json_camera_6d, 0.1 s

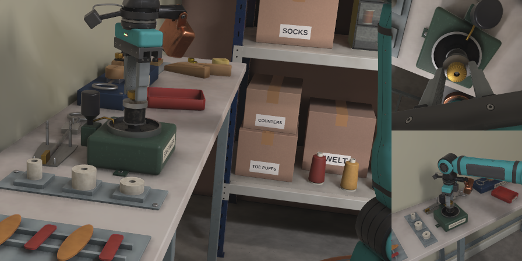R -113 -74 1130, -8 95 30, -50 -30 81, 39. Camera 414, 7 -95 -30
{"arm": {"position": [-0.113, -0.074, 1.130], "rotation": [-0.860, 0.090, -0.502, -0.504, -0.299, 0.810], "gripper": 0.039}}

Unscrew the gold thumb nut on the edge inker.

{"arm": {"position": [-0.113, -0.075, 1.130], "rotation": [-0.861, 0.091, -0.501, -0.503, -0.298, 0.811], "gripper": 0.000}}
